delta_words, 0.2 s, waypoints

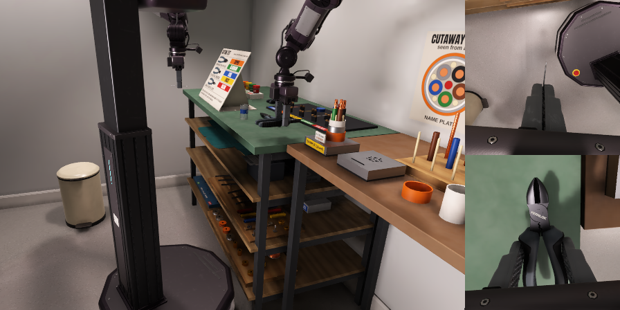R 173 272 1069, 0 100 0, 33 0 -94, 43. L -222 204 1383, 0 100 0, 12 0 -99, 1. Base. Camera 1187, 1 35 94, 100 -2 0

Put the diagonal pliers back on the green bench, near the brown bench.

R right 1 down 27 away 1 ccw 1 close 10 L right 0 tipaway 0 open 4 B500500500
